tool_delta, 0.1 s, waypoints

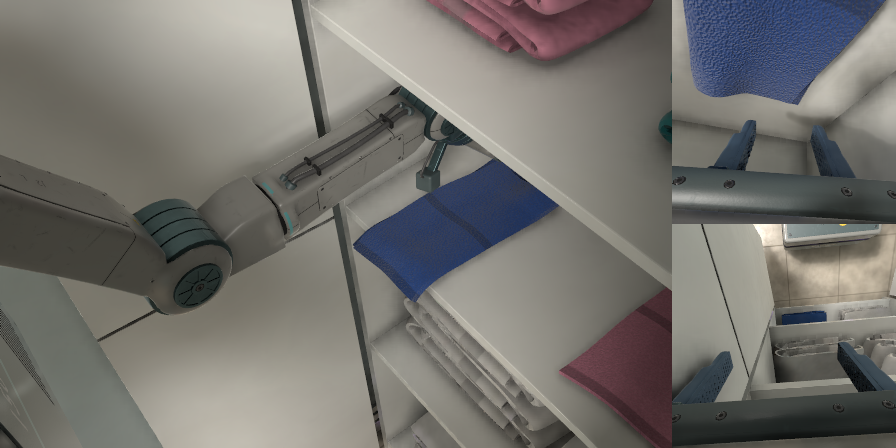R 183 818 238, 0 100 0, -58 0 82, 110. L 117 838 864, 41 79 45, -74 1 67, 57. Camera 1759, -10 75 66, 99 13 0

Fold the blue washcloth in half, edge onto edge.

R500499500500500500500 L504500528474495469494
